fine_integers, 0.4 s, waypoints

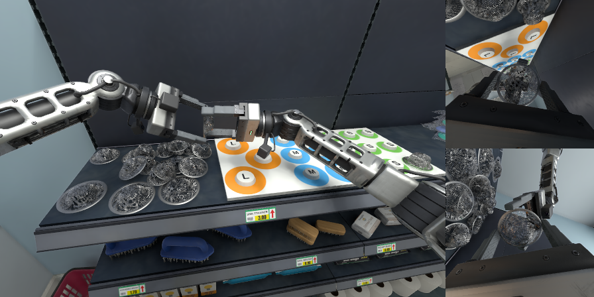R 552 -53 1173, 20 98 2, -54 10 84, 87. L 558 -36 1172, 14 -87 -47, 83 -15 54, 87. Base. Head -10 33. Camera 128 -15 1372, 83 -15 -54, -17 -98 0
55208,-5322,117339,-3529,18569,17764,8749,55759,-3637,117188,17963,10695,-4582,8719,0,0,0,-1745,5753

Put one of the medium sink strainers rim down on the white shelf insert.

55211,-5325,117333,-3529,18552,17784,7954,55758,-3637,117190,17973,10699,-4572,10319,3,2,0,-1748,5745
